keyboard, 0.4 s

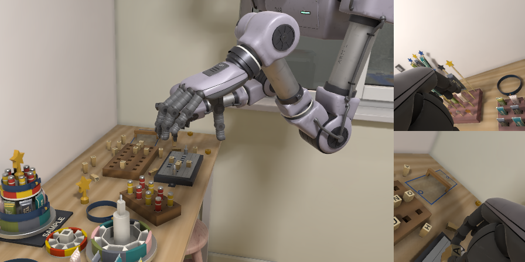R -60 503 1362, -3 100 4, -4 -4 100, 4, tips 15 33 124, 21 59 125, 5 45 63, -12 43 56, -28 40 51. L 2 226 639, -16 99 -6, 92 17 35, 96, tips 15 12 123, 26 -105 124, 5 -106 125, -16 -106 122, -40 -102 103. Base. Camera 620, 2 33 94, 100 -5 0

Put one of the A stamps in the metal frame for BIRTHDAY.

R> d31 f23 e27 x4
